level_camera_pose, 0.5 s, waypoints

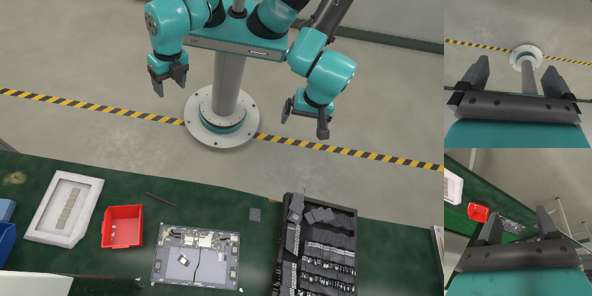R -98 603 494, -3 98 -17, 78 13 61, 60. L 282 622 414, 0 100 0, -99 0 16, 94. Camera 874, 7 89 45, 100 -8 0
R476651373497598483578513561060 L570656353500600500401500516094

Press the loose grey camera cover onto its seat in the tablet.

R496666346494594466511535593060 L571656353
